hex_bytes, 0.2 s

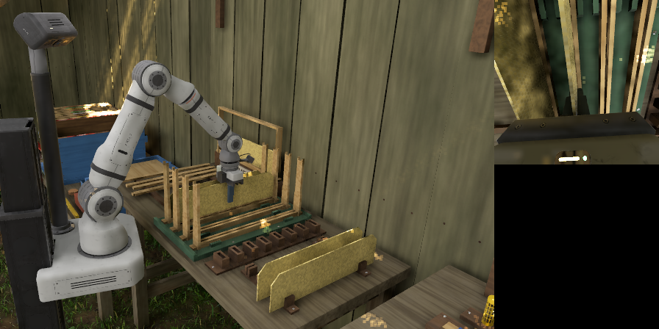R -45 663 1429, 0 100 0, 59 0 -81, 2. Base. Camera 748, 1 34 94, 100 -3 0

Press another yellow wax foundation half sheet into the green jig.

8037FD808800800800FF2800800800
